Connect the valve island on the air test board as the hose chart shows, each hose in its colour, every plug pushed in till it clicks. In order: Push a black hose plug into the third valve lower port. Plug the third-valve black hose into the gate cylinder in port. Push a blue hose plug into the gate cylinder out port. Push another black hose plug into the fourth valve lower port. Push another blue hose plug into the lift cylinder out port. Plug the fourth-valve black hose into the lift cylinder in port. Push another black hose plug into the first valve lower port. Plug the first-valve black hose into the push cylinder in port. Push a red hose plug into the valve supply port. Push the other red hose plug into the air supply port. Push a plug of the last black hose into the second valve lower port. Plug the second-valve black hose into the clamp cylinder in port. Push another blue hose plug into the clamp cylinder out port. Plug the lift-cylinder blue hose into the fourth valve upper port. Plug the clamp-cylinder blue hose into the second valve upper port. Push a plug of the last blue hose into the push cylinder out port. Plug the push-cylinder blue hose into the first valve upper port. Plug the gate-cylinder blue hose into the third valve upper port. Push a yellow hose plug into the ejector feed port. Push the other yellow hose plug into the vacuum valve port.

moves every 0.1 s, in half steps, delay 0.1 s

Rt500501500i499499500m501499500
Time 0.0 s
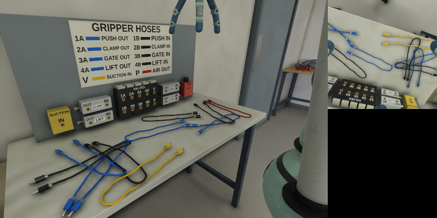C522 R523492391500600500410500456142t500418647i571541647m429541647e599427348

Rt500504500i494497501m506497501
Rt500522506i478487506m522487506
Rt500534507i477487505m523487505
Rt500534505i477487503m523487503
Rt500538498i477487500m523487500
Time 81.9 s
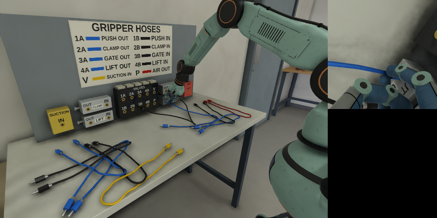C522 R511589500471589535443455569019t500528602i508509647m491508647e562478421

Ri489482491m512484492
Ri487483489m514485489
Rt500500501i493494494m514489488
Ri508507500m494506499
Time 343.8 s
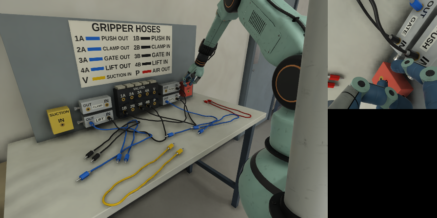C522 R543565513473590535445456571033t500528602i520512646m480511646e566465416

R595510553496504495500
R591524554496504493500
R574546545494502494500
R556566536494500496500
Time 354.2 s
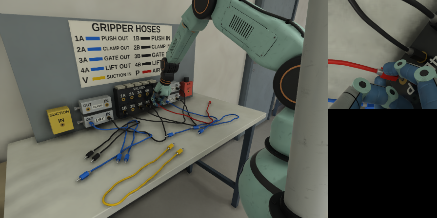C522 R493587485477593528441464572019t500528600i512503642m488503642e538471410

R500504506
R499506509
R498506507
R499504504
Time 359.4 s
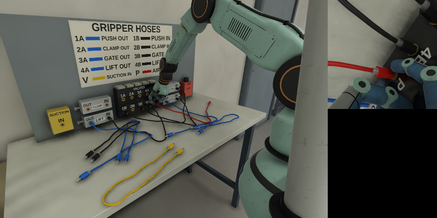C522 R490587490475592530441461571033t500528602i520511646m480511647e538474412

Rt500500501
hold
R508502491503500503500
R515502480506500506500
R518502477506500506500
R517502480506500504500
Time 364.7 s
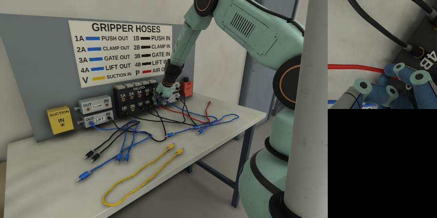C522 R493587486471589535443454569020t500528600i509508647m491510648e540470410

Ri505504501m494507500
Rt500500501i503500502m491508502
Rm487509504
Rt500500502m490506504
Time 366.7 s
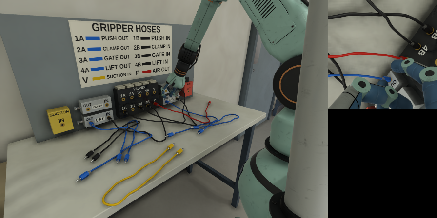C522 R508569468471589536444454569033t500528602i520512647m481512647e551448394

hold
hold
B501500500
B510500500
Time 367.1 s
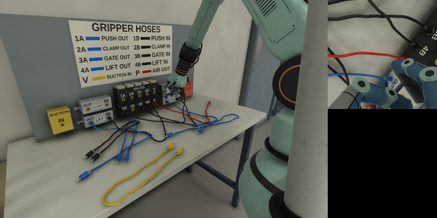C522 R509568467471589535444454569033t500528602i520512647m481512647e551447393

B524500500
B534500500
B533500500
B522500500
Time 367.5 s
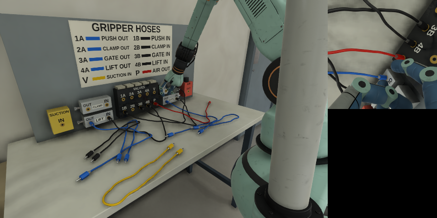C522 R504568473471589535444454569033t500528602i520512647m481512647e546447400

hold
hold
hold
hold
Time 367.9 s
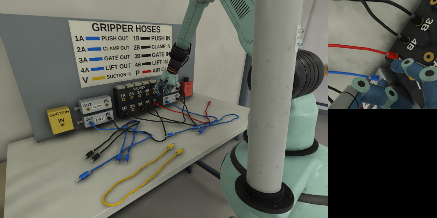C522 R500568478471589535443454569033t500528602i520512647m481512647e542447404

hold
hold
hold
R529496518500504500500
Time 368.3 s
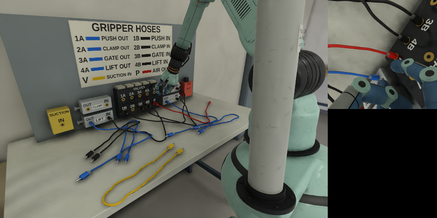C522 R500569478471589535443454569033t500528602i520512647m481512647e542447404

R557494538498512501500
R578494552494524502500
R593496560490534503500
R599498564490540503500
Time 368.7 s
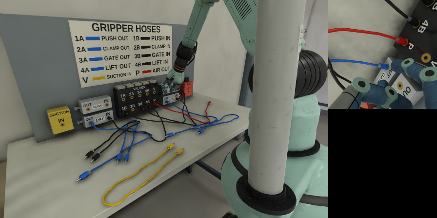C522 R511567485473589536451455575033t500528602i520512647m481512647e546447406

R601500566490544501500
R601500566489548499500
R601502566491550499500
R601500566492550496500
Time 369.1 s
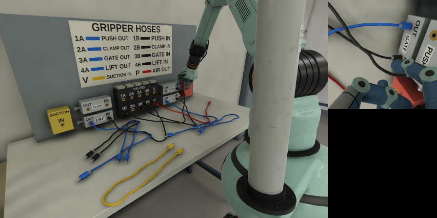C522 R533567499483592536479461590033t500528602i520512647m481512647e553451413

R601500566494548496500
R600506566498548492500
R597514565499546492500
R588530557499542492500
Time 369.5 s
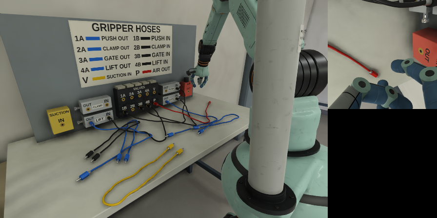C522 R557568513498594534513466593033t500528602i520512647m481512647e559457421

R578548552499536492500
R560558541500524494500
R538558527501512496500
R519536513
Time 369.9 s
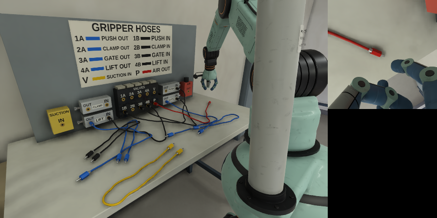C522 R574577524511594532535466588033t500528602i520512647m481512647e564470432

hold
hold
R497500499500500500500
hold
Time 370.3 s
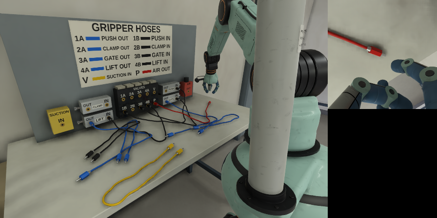C522 R577581525513594532536466587033t500528602i520512647m481512647e565473434

R500506500
R499528496
R500554494500502500500
R500566494
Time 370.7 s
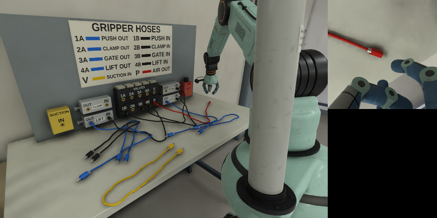C522 R577584525513594532536466587033t500528602i520512647m481512647e565475435

R500562494500502500500
R501550496
R499536498
R500518500
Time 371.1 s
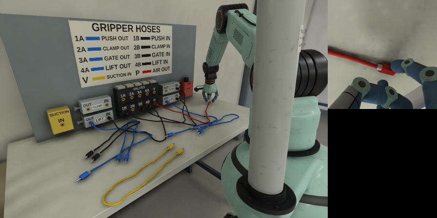C522 R577597524513594531537466586033t500528602i520512647m481512647e565482438

hold
Rm499499499
hold
Rm498498499
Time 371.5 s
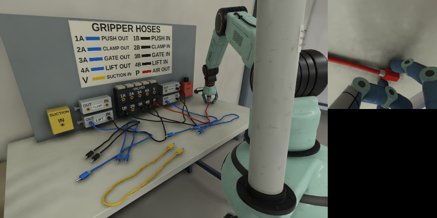C522 R577599524513594531537466586033t500528602i520512647m481512647e565483439

Ri500499499m499500500
R499500498m500501500
hold
Rm501501501
Ri497498501m504498501
Ri490495498m510494498
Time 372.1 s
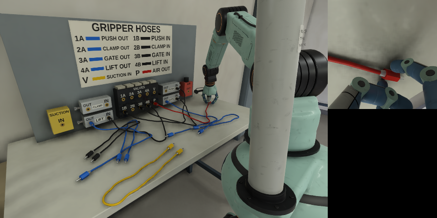C522 R577599524513594531537466586033t500528602i519511646m480512646e565483439

Ri487493494m513492494
Ri487493493m511493494
Ri487493492
Ri486496492
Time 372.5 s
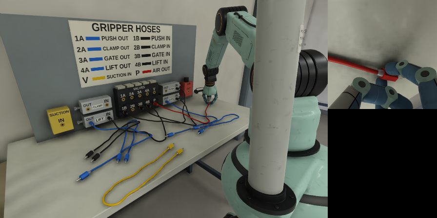C522 R577599524513594531537466586022t500528602i513505644m486506645e565483439

Ri485498492m509498496
Ri487499494
Rt500500498i489500495
Rt500500497m511499495
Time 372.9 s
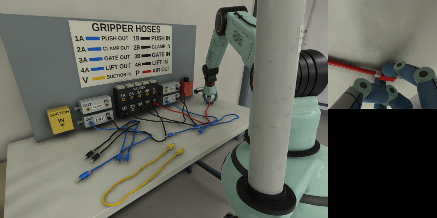C522 R577599524513594531537466586020t500528602i510503642m485504645e565483439

hold
hold
Ri497501498m502501498
Rt500500501i506504499m494503500
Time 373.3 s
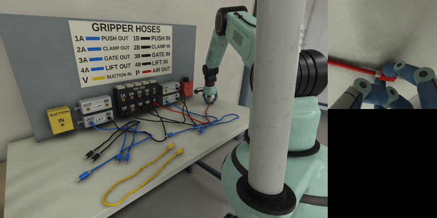C522 R577599524513594531537466586021t500528599i510503642m485504644e565483439

Rm493504499
Rt500500502i506503499m493504500
Rt500500502i507504502m499502501
Ri503503503m503501502
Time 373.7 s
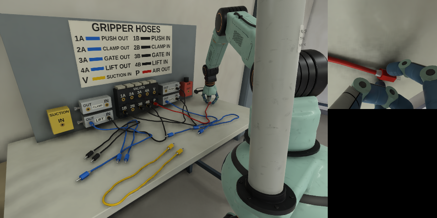C522 R577599524513594531537466586030t500528601i516507641m478508644e565483439

Rt500499498i498501503m506500502
hold
Ri498499502m503500501
Rt500500499i500500502m503500501
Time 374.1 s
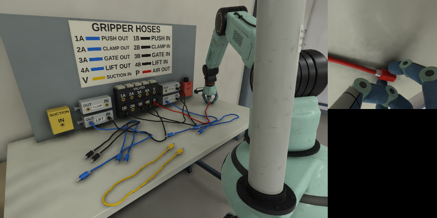C522 R577599524513594531537466586028t500527600i516509644m483509646e565483439

Rm503501501
Rt500500501
Rt500500501
Rt500501502m499500500
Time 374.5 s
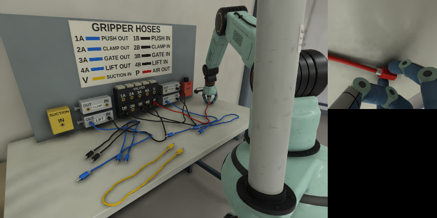C522 R577599523514594531537466586027t500527600i517509646m485510647e565483439

Rt500501502m498499499
Rm496498499
R500502500t500500501m495498498
R500504500m495498499
Rm496499500
Ri500500501m501501501
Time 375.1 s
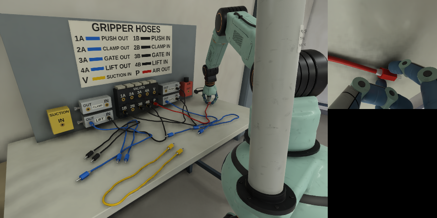C522 R577599524513594531537466586029t500528602i516509646m481508645e565483439

Ri501500502m505502502
Rm510502501
Ri494496501
Ri487492493m513493493
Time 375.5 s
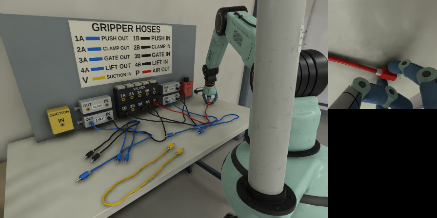C522 R577599523513594532537466586028t500528602i516509647m484510647e565483439

Rm512491493
Ri489494493m511493493
Ri491498496m511497495
Ri492500497
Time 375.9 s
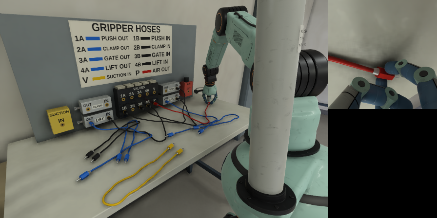C522 R577599524513594532537466586022t500528602i514505645m487505645e565483439

Rm510498496
hold
hold
Rt500500498i492499497
hold
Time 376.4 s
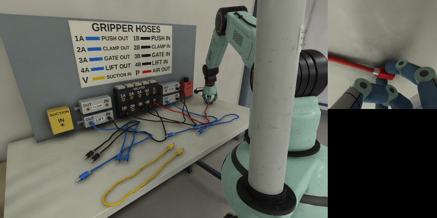C522 R577599524513594532537466586022t500528601i514505645m488506645e565483439

hold
R500492500
R500478500
R500466500
R500462500t500500501
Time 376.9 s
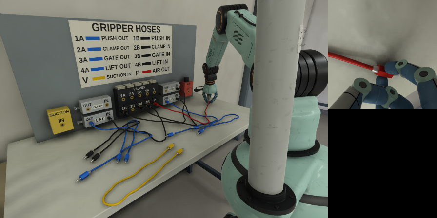C522 R577596524513594531537466586020t500528600i513505645m489505645e565481438

R500476500
Rt500500502
Rt500500501i492498497
Rt500499498m508499497
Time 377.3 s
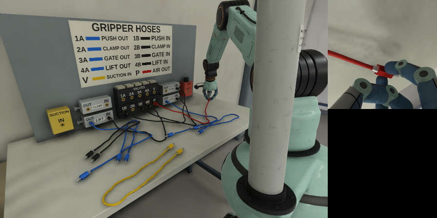C522 R577592524513594531537466586020t500528602i513505645m489505645e565478437

R500496500
R500482500
R497462499500498500500
R489440497500486500500
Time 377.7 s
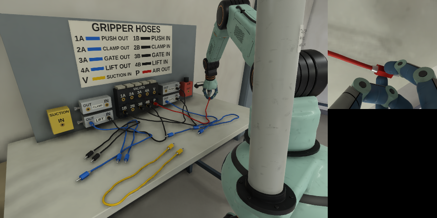C522 R577589524513594531537466586019t500527600i513504645m489505645e565477436

R476426497500470500500
R461428496497454499500
R450438495497440499500
R440454496498434501500
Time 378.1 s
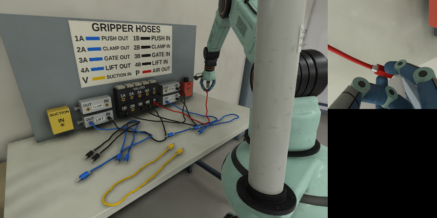C522 R570574523506594533513466593019t500527600i513504645m490505645e564468431

R436470498499432503500
R436500504501432502500
R439528512503432503500
R452552516501440504500
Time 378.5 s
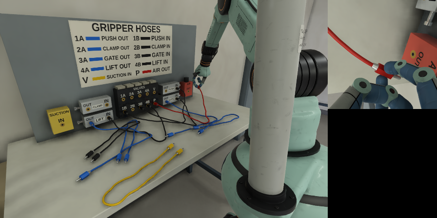C522 R556571523488594532465466587019t500527600i513504645m490505645e563466429

R468560517501452504500
R479556513503470503500
R486546509503486501500
R493526504
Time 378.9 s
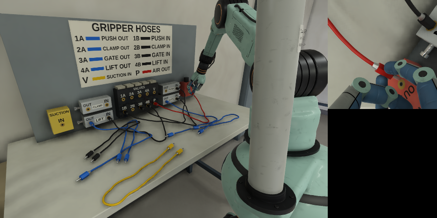C522 R549583527478593528441464573019t500527600i513504645m490505645e562476435

hold
hold
hold
hold
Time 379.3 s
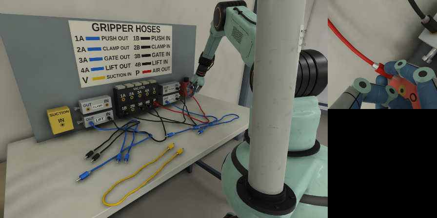C522 R548585527478593528441464572019t500527600i513504645m490505645e562479437

hold
hold
hold
hold
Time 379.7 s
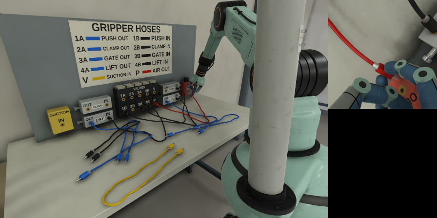C522 R548585527478593528441464572019t500527600i513504645m490505645e562479437

hold
hold
hold
hold
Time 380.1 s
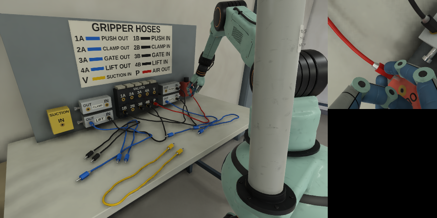C522 R548585527478593528441464572019t500527600i513504645m490505645e562479437

hold
hold
hold
hold
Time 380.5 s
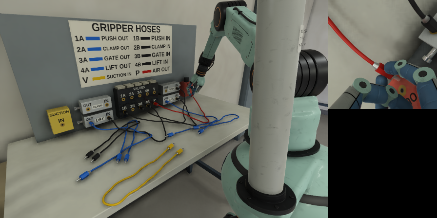C522 R548585527478593528441464572019t500527600i513504645m490505645e562479437

hold
hold
hold
hold
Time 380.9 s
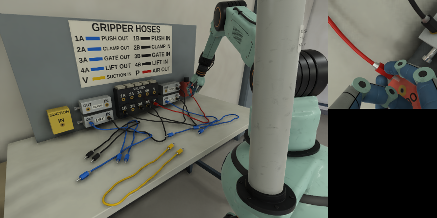C522 R548585527478593528441464572019t500527600i513504645m490505645e562479437

hold
hold
hold
hold
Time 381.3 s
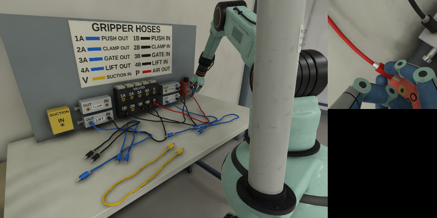C522 R548585527478593528441464572019t500527600i513504645m490505645e562479437

hold
hold
hold
hold
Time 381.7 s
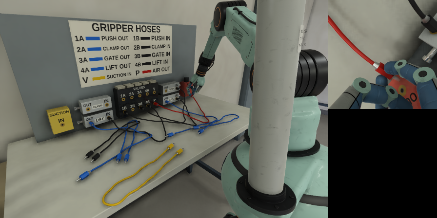C522 R548585527478593528441464572019t500527600i513504645m490505645e562479437

hold
hold
hold
hold
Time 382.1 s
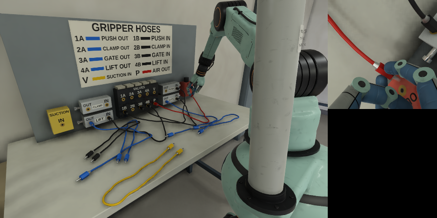C522 R548585527478593528441464572019t500527600i513504645m490505645e562479437

hold
hold
hold
hold
